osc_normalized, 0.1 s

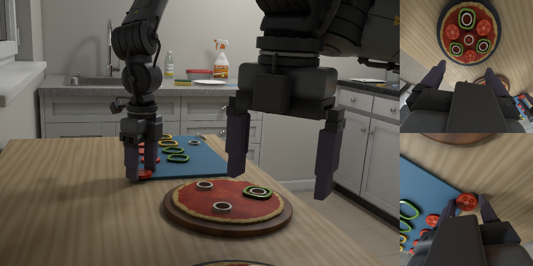R 416 -200 884, 0 0 -100, 71 71 0, 57. L 333 279 1034, 0 0 -100, 64 -77 0, 94. Base. Camera 543 667 1180, -28 -93 -23, -96 28 4

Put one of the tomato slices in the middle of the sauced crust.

[0.000, 0.000, 0.000, 0.000, 0.000, 0.000, -0.04, 0.000, 0.000, 0.000, 0.000, 0.000, 0.000, -1.00, 0.000, 0.000, 0.000]
